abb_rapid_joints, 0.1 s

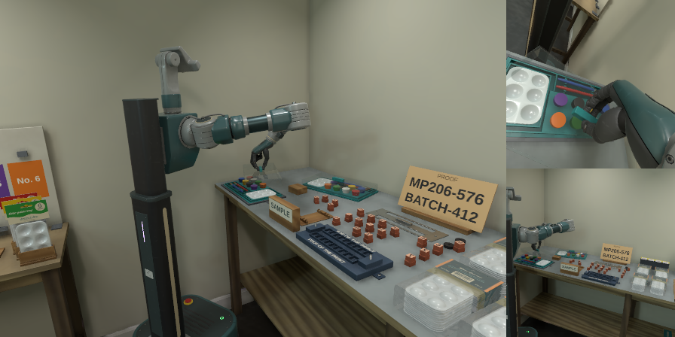R joints 104 55 -114 101 -46 76 86, 432 -159 107, 0 0 -100, -62 79 0, 9, tips 15 36 124, 23 59 125, 6 59 125, -11 42 56, -22 42 51. Torso joints 630. Base. Camera -798 -968 488, 79 55 -25, 56 -83 -4
MoveAbsJ [104.3,54.6,-113.7,101.1,-46.1,75.8,86.4], vmax, fine, tool0;
g_MoveTo 8.8;
Set_thumb [15.1,35.6,123.7];
Set_index [23.2,59.4,124.6];
Set_middle [5.6,59.2,124.5];
Set_ring [-10.5,42.1,56.1];
Set_little [-21.9,41.5,51.2];
Set_torso [630.0];
Set_base [0.0,0.0,0.0];

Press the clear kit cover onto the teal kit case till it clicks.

MoveAbsJ [103.4,52.6,-112.9,105.2,-47.6,79.7,80.3], vmax, fine, tool0;
g_MoveTo 0.0;
Set_thumb [16.5,54.5,116.7];
Set_index [21.8,50.2,121.1];
Set_middle [5.3,50.3,120.7];
Set_ring [-10.7,42.3,55.7];
Set_little [-21.1,40.6,52.1];
